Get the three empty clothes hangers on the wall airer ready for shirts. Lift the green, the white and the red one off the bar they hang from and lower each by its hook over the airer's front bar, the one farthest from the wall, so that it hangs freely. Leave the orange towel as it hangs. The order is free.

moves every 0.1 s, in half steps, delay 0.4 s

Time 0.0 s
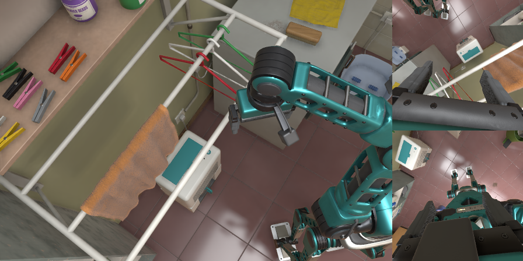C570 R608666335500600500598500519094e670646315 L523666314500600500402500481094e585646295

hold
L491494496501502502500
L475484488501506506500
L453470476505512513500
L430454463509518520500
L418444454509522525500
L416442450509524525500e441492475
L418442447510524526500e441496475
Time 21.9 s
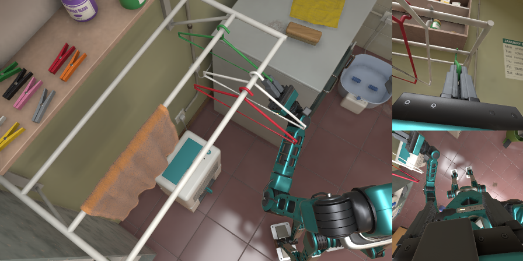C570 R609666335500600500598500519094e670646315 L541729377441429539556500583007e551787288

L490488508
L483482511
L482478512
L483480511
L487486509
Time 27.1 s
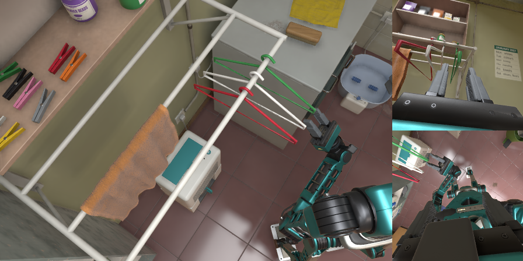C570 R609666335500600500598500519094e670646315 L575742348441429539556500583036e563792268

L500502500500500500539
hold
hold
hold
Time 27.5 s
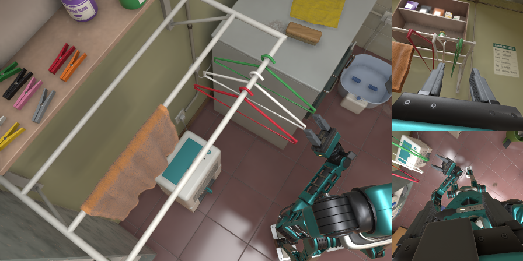C570 R609666335500600500598500519094e670646315 L578750346442429539556500583059e562792268

hold
hold
hold
hold
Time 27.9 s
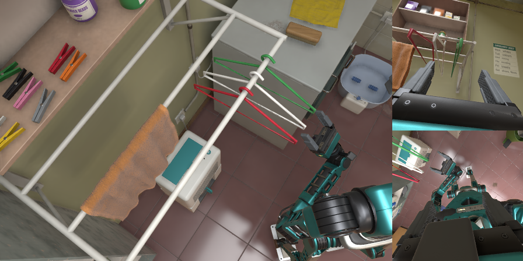C570 R609666335500600500598500519094e670646315 L578750346442429539556500583094e562792268

hold
hold
hold
hold
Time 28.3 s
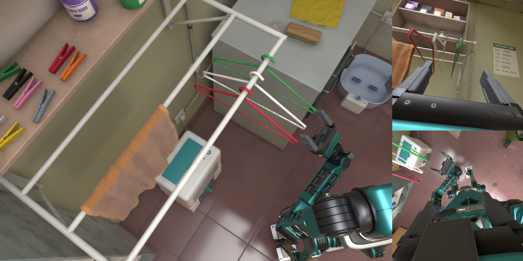C570 R608666335500600500598500519094e670646315 L578750346442429539556500583094e562792268

hold
hold
hold
hold
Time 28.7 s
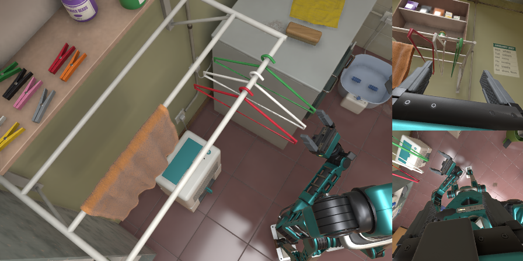C570 R608666335500600500598500519094e670646315 L578750346442429539556500583094e562792268

done
